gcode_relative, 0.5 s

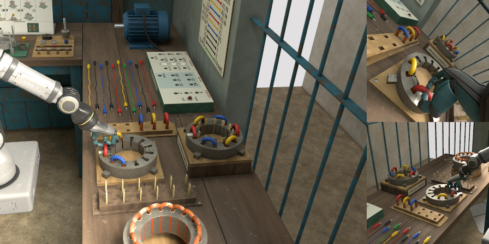R 406 2 868, -3 4 -100, 100 -4 -3, 5, tips 16 26 90, 16 50 91, 6 38 53. Base. Camera 373 -1055 1637, 22 82 -53, 97 -21 7

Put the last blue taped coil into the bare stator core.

G91 G1 X29.2 Y37.8 Z34.0 A-0.2 B-0.2 C0.0 S12.6
M100 (thumb) -0.5 -3.1 0.5
M100 (index) -1.0 7.5 0.2
M100 (middle) 0.0 0.0 6.2
